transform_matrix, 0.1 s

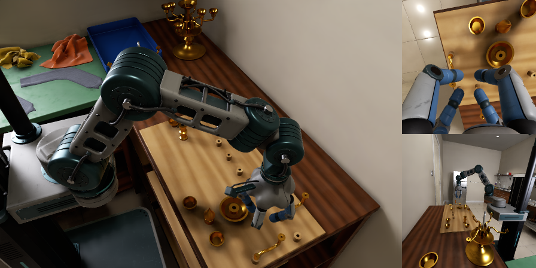R 501 -340 161, 0 1 -100, 74 67 0, 35, tips 0 -27 157, 27 0 158, 0 27 157, -27 0 158. Base. Camera 223 -656 853, 24 65 -72, 94 -35 -1
matrix: -0.671 0.742 -0.005 0.501 0.742 0.671 0.009 -0.340 0.010 0.002 -1.000 0.161; gripper: 0.035; thumb: 0.000 -0.027 0.157; index: 0.027 0.000 0.158; middle: 0.000 0.027 0.157; ring: -0.027 0.000 0.158
base: 0.000 0.000 0.000

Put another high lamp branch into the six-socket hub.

matrix: -0.756 0.654 0.000 0.513 0.654 0.756 -0.003 -0.378 -0.002 -0.002 -1.000 0.144; gripper: 0.034; index: 0.026 0.000 0.157
